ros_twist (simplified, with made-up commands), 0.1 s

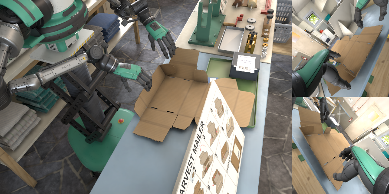R 441 -144 143, 20 -1 -98, 89 42 18, 60, tips 15 9 124, 21 84 125, 4 84 125, -12 85 122, -28 87 109. L 452 89 151, 21 -2 -98, -83 53 -19, 96, tips 15 12 123, 21 -101 126, 4 -106 125, -12 -106 122, -28 -102 103. Base. Camera 778 -721 784, -32 61 -73, 92 39 -9

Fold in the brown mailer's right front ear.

right_twist: {linear: {x: 0.000, y: 0.000, z: 0.000}, angular: {x: 0.00, y: 0.00, z: 0.00}}
right_gripper: {position: 0.062}
right_thumb: {thumb_x: 0.000, thumb_y: -0.081, thumb_z: 0.000}
right_index: {index_x: -0.022, index_y: 0.082, index_z: 0.000}
right_middle: {middle_x: 0.000, middle_y: -0.211, middle_z: -0.180}
right_ring: {ring_x: 0.000, ring_y: -0.200, ring_z: -0.110}
right_little: {little_x: 0.020, little_y: -0.170, little_z: 0.000}
left_twist: {linear: {x: 0.000, y: 0.000, z: 0.000}, angular: {x: 0.00, y: 0.00, z: 0.00}}
left_gripper: {position: 0.096}
left_thumb: {thumb_x: 0.000, thumb_y: 0.000, thumb_z: 0.000}
left_index: {index_x: 0.000, index_y: 0.000, index_z: 0.000}
left_middle: {middle_x: 0.000, middle_y: 0.000, middle_z: 0.000}
left_ring: {ring_x: 0.000, ring_y: 0.000, ring_z: 0.000}
left_little: {little_x: 0.000, little_y: 0.000, little_z: 0.000}
cmd_vel: {linear: {x: 0.000, y: 0.000}, angular: {z: 0.00}}
